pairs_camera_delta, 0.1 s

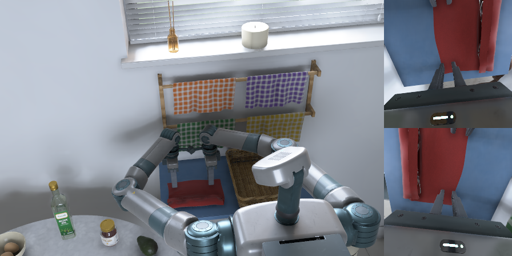R 86 240 1964, 5 81 58, -9 -58 81, 24. L -81 252 1961, 5 81 58, 10 57 -81, 24. Base. Camera 1364, -5 -81 -58

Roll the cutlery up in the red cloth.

R: position x=+1 y=+2 z=+1 rotation rx=+0.1 ry=-0.3 rz=+0.0 | L: position x=+0 y=+2 z=+2 rotation rx=+0.2 ry=+0.2 rz=+0.1 | base forward=+0 left=+0 turn_left=+0.0
